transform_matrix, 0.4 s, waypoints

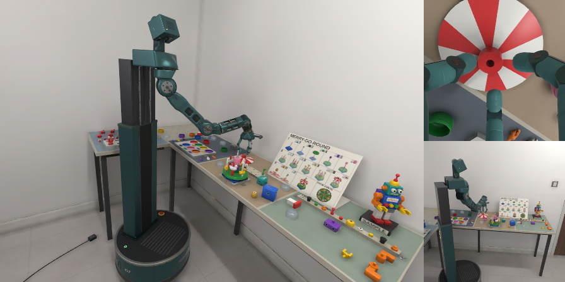R 486 398 872, -1 0 -100, -30 -95 0, 44, tips 0 -30 152, 26 15 153, -26 15 153. Base. Camera 784 -993 1391, -36 88 -32, 91 40 9
matrix: 0.953 -0.301 -0.006 0.486 -0.301 -0.953 -0.002 0.398 -0.005 0.004 -1.000 0.872; gripper: 0.044; thumb: 0.000 -0.030 0.152; index: 0.026 0.015 0.153; middle: -0.026 0.015 0.153
base: 0.000 0.000 0.000

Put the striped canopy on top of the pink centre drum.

matrix: 0.957 -0.288 0.002 0.481 -0.288 -0.957 0.004 0.403 0.000 -0.004 -1.000 0.835; gripper: 0.043
